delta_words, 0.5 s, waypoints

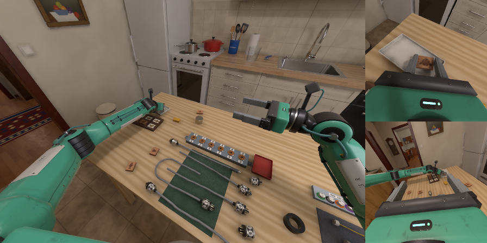R 197 247 362, -83 7 56, 56 8 82, 110. L -162 530 797, 18 55 82, 98 -1 -21, 44. Camera 571, 0 65 76, 100 0 0

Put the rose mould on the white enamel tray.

R right 0 tipaway 0 L down 15 cw 1 open 15
